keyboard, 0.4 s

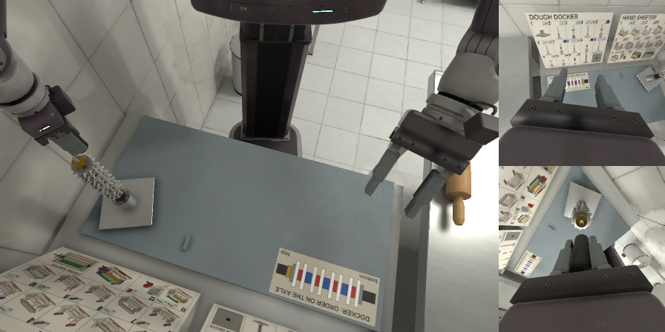R -331 477 276, 1 100 1, -57 0 82, 30. L 216 410 142, -39 68 -62, -83 2 55, 53. Base. Camera 849, 1 91 42, 100 -1 0

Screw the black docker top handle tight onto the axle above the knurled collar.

R> a9 f6 s1 e1 x5
